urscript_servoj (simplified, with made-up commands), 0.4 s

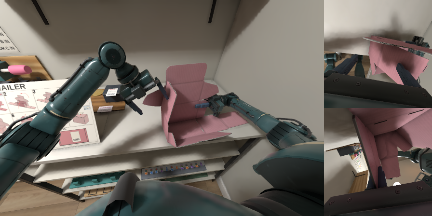R joints 42 53 -43 54 -26 97 -101, 484 -318 924, 2 100 1, -100 2 1, 3. L joints 71 8 -52 94 79 -98 74, 434 -74 1024, -2 -47 -88, -3 -88 47, 110. Torso joints 355. Base. Head -15 41. Camera 109 -22 1290, 72 -20 -66, -27 -96 0
right: servoj([0.7284, 0.9184, -0.7536, 0.9356, -0.4485, 1.6891, -1.7665])
right: rq_move(249)
left: servoj([1.2439, 0.1403, -0.9023, 1.6321, 1.3792, -1.7118, 1.2984])
left: rq_move(0)
set_torso([0.355])
set_base([0.000, 0.000, 0.0000])
set_head([-0.2692, 0.7208])

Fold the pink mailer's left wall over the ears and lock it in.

right: servoj([0.7238, 0.9146, -0.7550, 0.9275, -0.4528, 1.6926, -1.7790])
right: rq_move(255)
left: servoj([1.2034, 0.0172, -0.9757, 1.5304, 1.2811, -1.5980, 1.2904])
set_base([0.000, 0.000, 0.0001])
